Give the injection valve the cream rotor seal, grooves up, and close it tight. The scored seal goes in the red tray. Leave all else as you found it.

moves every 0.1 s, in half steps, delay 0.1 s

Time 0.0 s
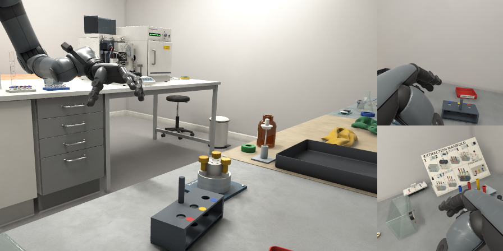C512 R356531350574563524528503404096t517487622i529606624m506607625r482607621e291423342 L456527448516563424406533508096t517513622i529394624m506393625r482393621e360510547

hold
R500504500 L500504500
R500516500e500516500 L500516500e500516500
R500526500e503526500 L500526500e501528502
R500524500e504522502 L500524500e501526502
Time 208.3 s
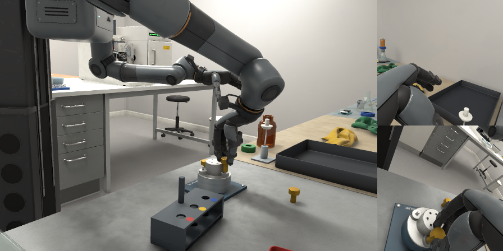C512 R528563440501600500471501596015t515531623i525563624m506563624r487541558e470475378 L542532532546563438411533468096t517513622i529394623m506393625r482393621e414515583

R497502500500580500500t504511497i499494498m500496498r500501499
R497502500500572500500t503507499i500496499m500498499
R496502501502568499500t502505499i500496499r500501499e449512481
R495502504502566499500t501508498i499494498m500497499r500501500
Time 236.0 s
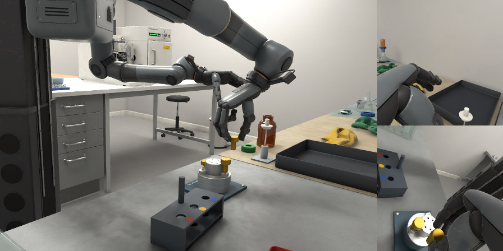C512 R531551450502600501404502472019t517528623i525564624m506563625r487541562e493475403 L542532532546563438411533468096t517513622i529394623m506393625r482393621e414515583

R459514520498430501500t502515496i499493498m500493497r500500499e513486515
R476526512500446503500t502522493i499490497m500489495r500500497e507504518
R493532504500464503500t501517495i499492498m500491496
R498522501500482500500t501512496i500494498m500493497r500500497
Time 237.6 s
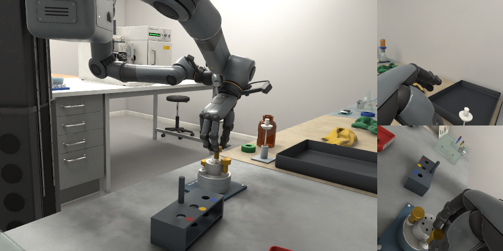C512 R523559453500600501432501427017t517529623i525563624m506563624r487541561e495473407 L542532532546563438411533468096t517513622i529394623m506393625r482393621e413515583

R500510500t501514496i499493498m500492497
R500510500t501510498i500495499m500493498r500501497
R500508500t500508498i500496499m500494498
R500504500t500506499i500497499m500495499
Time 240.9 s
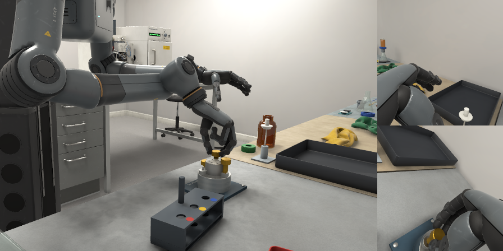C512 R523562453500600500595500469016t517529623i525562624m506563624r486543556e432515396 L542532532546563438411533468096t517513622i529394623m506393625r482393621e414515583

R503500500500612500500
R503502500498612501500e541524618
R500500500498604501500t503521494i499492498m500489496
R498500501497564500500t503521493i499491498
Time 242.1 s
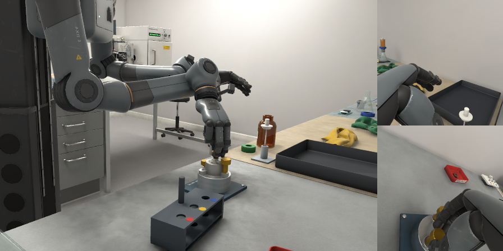C512 R523563453500600500530500405019t517529623i525564625m506565625r486543556e440525431 L542532532546563438411533468096t517513622i529394623m506393625r482393621e413515583

R497500500500396500500t500498500i500502500m500502500
R497500500500392500500t500497500i500503500m500503500e474464375
R497500500500390500500
R499500498501390502500i500502500r500499504
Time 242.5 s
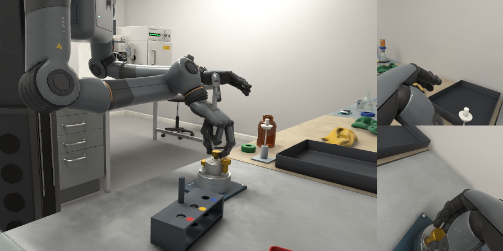C512 R523563453500600499588499453024t517526623i525567625m506567625r486543556e434520407 L542532532546563438411533468096t517513622i529394623m506393625r482393621e414515583

R500498500503390500500r500499505e508418384
R500496500503390500500i500501500r500499505
R499498498501388502500m500500499r500499505
R500498500503392500500r500499505
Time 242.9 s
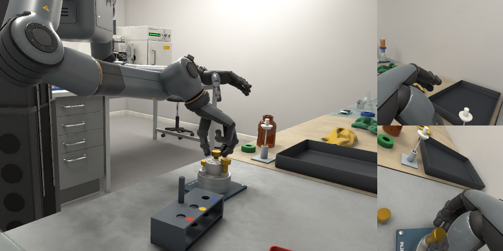C512 R522563453500600499594500534026t517525623i525568625m506568625r487542561e436504383 L542532532546563438411533468096t517513622i529394623m506393625r482393621e414515583

R503496497503406500500r500499504
R505496496503420500500
R505498496501426502500
R505498493500428500500r500500501
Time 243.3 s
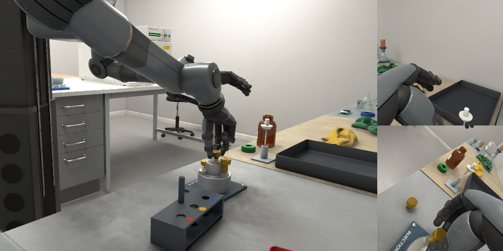C512 R522563453501600500551500586026t517525623i525568625m506568624r487541566e453481372 L542532532546563438411533468096t517513622i529394623m506393625r482393621e413515583

R505496496500430500500
R504496499500428500500
R501498502500414503500
R503496503500398503500
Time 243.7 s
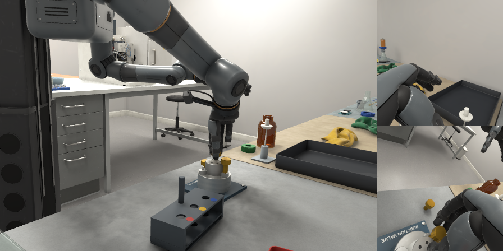C512 R522563452502600499499501600027t517525623i525568625m506569624r487541567e467471375 L542532532546563438411533468096t517513622i529394623m506393625r482393621e413515583

R504496505501390502500
R504496505501388502500
R503498503498388501500e567512574
R504498502498388501500
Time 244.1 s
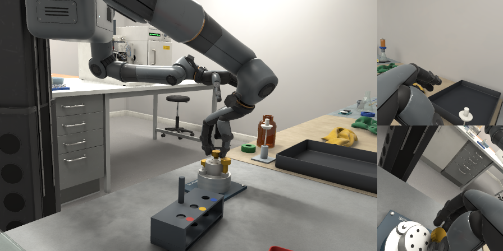C512 R522563452502600501426500568027t517525623i525568625m506569624r487541567e479477386 L542532532546563438411533468096t517513622i529394623m506393625r482393621e413515583

R504496502497388500500
R503496503497388500500e543498566
R503496503497388500500
R503498503497390500500
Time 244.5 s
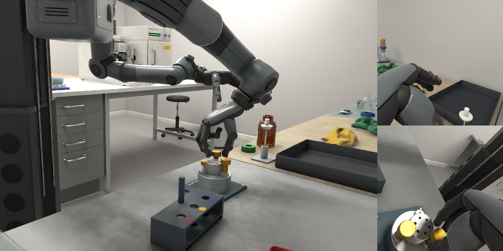C512 R523563453501600502400501490027t517525623i525568625m506569624r487541567e490477401 L542532532546563438411533468096t517513622i529394623m506393625r482393621e413515583

R503498503497390500500e523486536
R504498505497394500500
R501498504497430500500
R500498503499474498500
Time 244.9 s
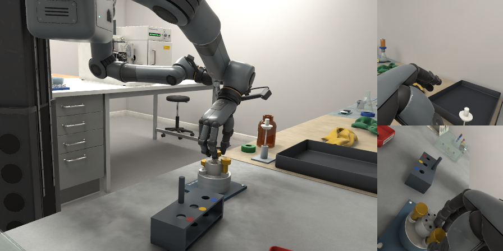C512 R523563453500600501436501423027t517525623i525568625m506569624r487541567e495475408 L542532532546563438411533468096t517513622i529394623m506393625r482393621e413515583

hold
R502500499500500500500
hold
hold
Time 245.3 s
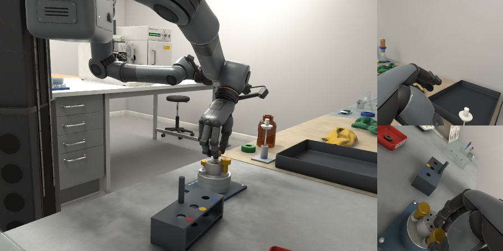C512 R523563453500600501440501420027t517525623i525568625m506569624r487541567e495474408 L542532532546563438411533468096t517513622i529394623m506393625r482393621e414515583

hold
hold
R498500501
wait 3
Rt500505500i500495500m500496500
R500500500500502500500
R500500500500504500500m500496500
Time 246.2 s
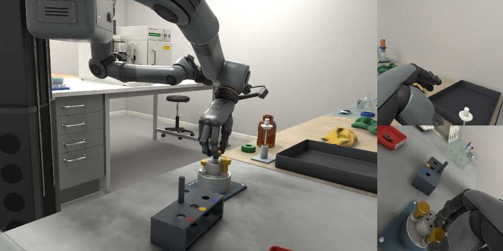C512 R523563453500600501440501420025t517526623i525568625m506568624r487541567e495474409 L542532532546563438411533468096t517513622i529394623m506393625r482393621e414515583

R499500498500510500500t501509498i500495499m500496499r500500499
R499500498500544500500t503529488i499485494m500487494r500500497
R500500497500582500500t506544476i498477490m500479489
R500500497500602500500t506540479i498480491m500483491r500500497
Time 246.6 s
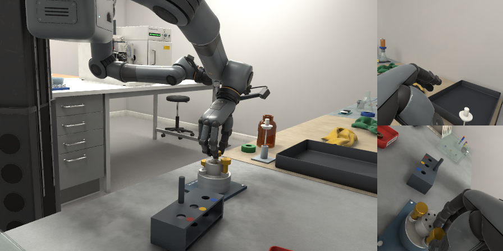C512 R523563453500600501428501430017t517530623i525563624m506564624r487541566e495475408 L542532532546563438411533468096t517513622i529394623m506393625r482393621e414515583

R497500497502608499500t506537482i498480492m500483492r500500497e480506464
R496500498502610499500t506533485i498481493m500484493r500500497
R496500498502608499500t505528488i499485495m500487495r500500497
R496500498503608500500t505523492i499488497m500490497r500500497e457500434
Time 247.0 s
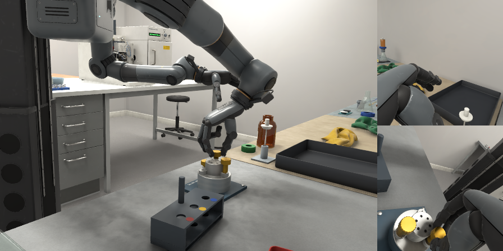C512 R523563453501600500400501503015t516531623i525563624m506563623r487541562e490477401 L542532532546563438411533468096t517513622i529394623m506393625r482393621e413515583

R494500500501610502500t504516495i499492498m500493498
R496500501500610500500t503511497i499494498m500495498r500501497
R496502501502610499500t503508498i500495499m500497499e437484430
R497502500502610499500t502506498i500497499m500498499
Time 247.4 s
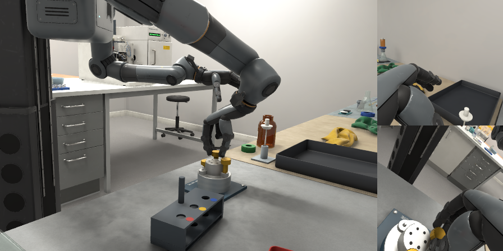C512 R523563453500600500435501576016t517530623i525563625m506564624r487541559e480477387 L542532532546563438411533468096t517513622i529394623m506393625r482393621e414515583

R497502500500606497500t502508498i500496499r500501499
R497502500500592497500t502514496i499492498m500494498r500501500
R497502500502578499500t503522492i499488496m500490496
R497502503502572499500t504529488i499484494m500486494e442522476
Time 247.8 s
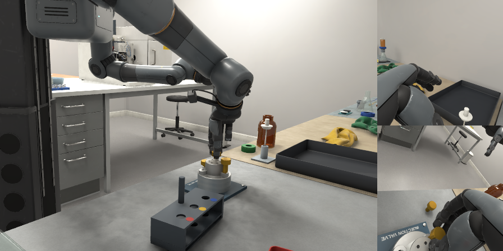C512 R523562453501600499507501600017t517530623i525564625m506564624r487542557e467472375 L542532532546563438411533468096t517513622i529394623m506393625r482393621e414515583

R497502505502572499500t504528489m500487495e420562484
R497500505500574497500i499485495r500500499
R498500504500576497500e410594515
R500500506500590497500t505525491i499487496m500489496
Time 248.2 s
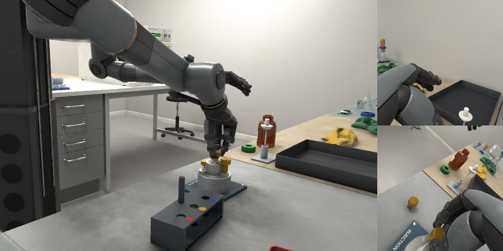C512 R522563453500600500559500581016t516531623i525563624m506563624r486543557e453482372 L542532532546563438411533468096t517513622i529394623m506393625r482393621e414515583

R500500506499604498500t504522493i499489497m500491497
R501500504499610498500t504519494i499491497m500492497
R503500503499610498500t503515496i499492498m500494498e451600603
R503500503497612497500t503512497i499494498m500495498
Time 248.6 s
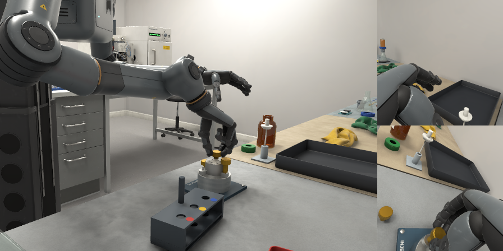C512 R522563453500600501598500520016t516531623i525563625m506564624r486542556e434506385 L542532532546563438411533468096t517513622i529394623m506393625r482393621e414515583

R501500502497610497500t503510498m500496499e497570622
R503500500499610498500t502509498i500495499m500497499
R503500500498610501500t502510498e529540628
R501500502498610501500t502511497e545524620
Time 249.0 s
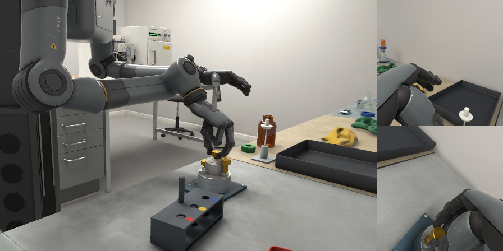C512 R523563452501600501580500441017t517529624i525563624m506563624r486542556e432522410 L542532532546563438411533468096t517513622i529394623m506393625r482393621e414515583

R501500502497604500500t502510497
R501500502497564500500t501509497e532502565
R501498502498522501500t501508498i500496499m500498499
Rt502511497i499494498m500496498
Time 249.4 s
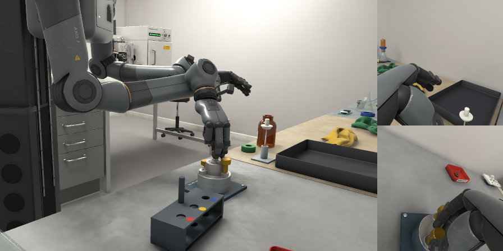C512 R523563453501600500524500403017t517530623i525564625m506564624r486542556e440525431 L542532533546563438411533468096t517513622i529394623m506393625r482393621e413515583

Rt502516495i499491497m500493497
Rt502513497i499493498m500495499
Rt502514496m500494498
Rt502515496i499492498
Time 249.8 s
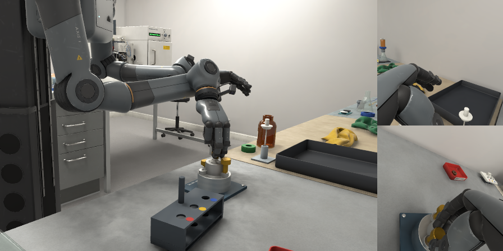C512 R523563453500600500522500403017t517530623i525563625m506564624r486542556e440525431 L542532532546563438411533468096t517513622i529394623m506393625r482393621e413515583

Rt502514496i499492498
Rt502512497i499493498m500495498
Rt502511497i500494498
Rt501509498m500496499
Ri500495498m500497499
Rt501504499i500497499m500498499
R500498500500498500500t500501500i500500501m500499500
R500498500500474500500t500499500i500501500m500501500
R500498500500434500500t500499500i500501500m500502500
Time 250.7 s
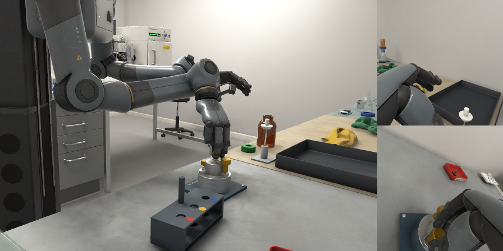C512 R523563453500600500526500403019t517529624i525565625m506565625r486542556e440525431 L542532532546563438411533468096t517513622i529394623m506393625r482393621e414515583

R500500500500404500500t500498500i500502500m500502500
R497502500500392500500t500497500i500503500m500503500e469472376
R496500498500390500500i500503500
R497500500500390500500m500501500e487442374
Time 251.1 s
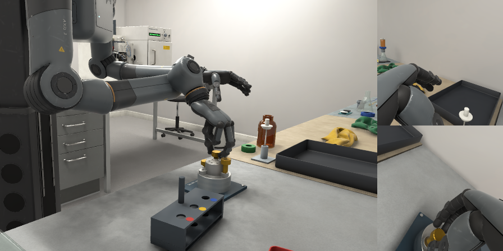C512 R523563453500600499583499444024t517526624i525567625m506568625r486542556e434522411 L542532532546563438411533468096t517513622i529394623m506393625r482393621e414515583

R497500500503390500500i500502500r500499504
R497500500503390500500r500498506
R497500500500390500500r500497507e544400398
R499500498501388502500r500499506
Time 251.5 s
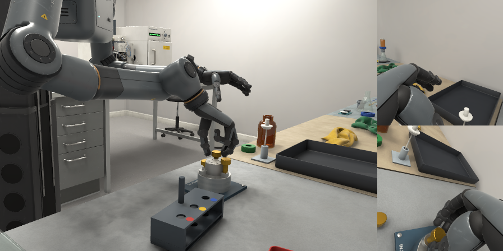C512 R522563453501600499597500524026t517525624i526569625m506568625r487541561e434507386 L542532532546563438411533468096t517513622i529394623m506393625r482393621e414515583

R500498497501396502500r500500504
R505498496503414500500
R503498495501422502500m500501500r500500502
R503498495501426502500
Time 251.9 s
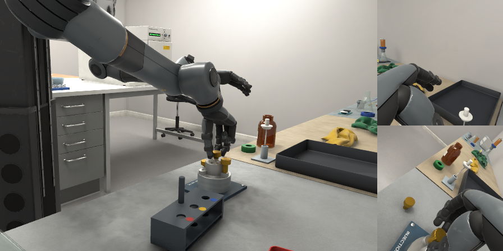C512 R522563453501600499556500583027t517525624i526569625m506568625r487540566e451484372 L542532532546563438411533468096t517513622i529394623m506393625r482393621e413515583

R503498495501428502500
R503498497500428503500
R503498500500416503500
R501496502501400502500
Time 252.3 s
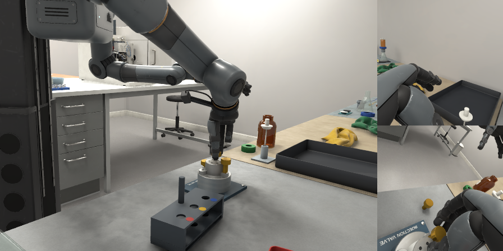C512 R522563452502600499504501600027t517525624i526569625m506569625r487540567e466471374 L542532532546563438411533468096t517513622i529394623m506393625r482393621e413515583

R503496503501392502500
R503496503500390503500
R503498503498388501500
R503498503498388501500e563508575
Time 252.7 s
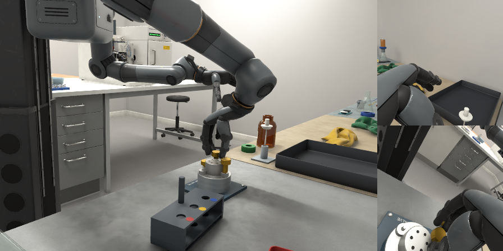C512 R523563452502600501431500572027t517525624i526569625m506569625r487540567e478477385 L542532532546563438411533468096t517513622i529394623m506393625r482393621e414515583

R501498502497388503500
R501498502497388500500
R503498503497390500500
R503498503497390500500e532492552
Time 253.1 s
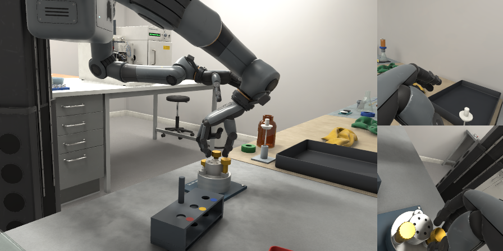C512 R523563453501600502400501496027t517525624i526569625m506569625r487540567e489478400 L542532532546563438411533468096t517513622i529394623m506393625r482393621e413515583

R503498503497388500500
R501498502497388500500
R500498503497418500500
R500498503497464500500
